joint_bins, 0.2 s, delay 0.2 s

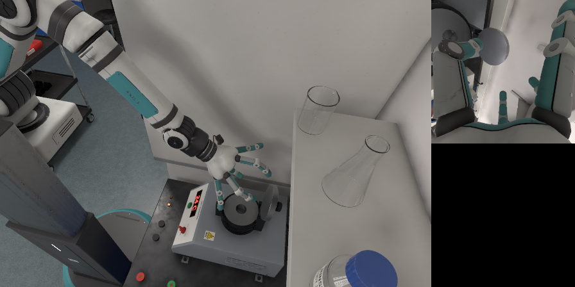R joints 91 34 108 -4 -15 39, 51 -707 1225, 0 -79 -61, -59 -50 64, 115, tips 0 -66 146, 109 -35 133, 38 53 147, -39 53 147, -112 -37 130. Torso joints 941. Camera -363 -687 1856, 64 13 -76, 22 -97 2

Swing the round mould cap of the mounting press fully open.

128 115 142 128 127 128 241 128 122 128 128 128 127 131 133 128 125 133 128 128 128 128 128
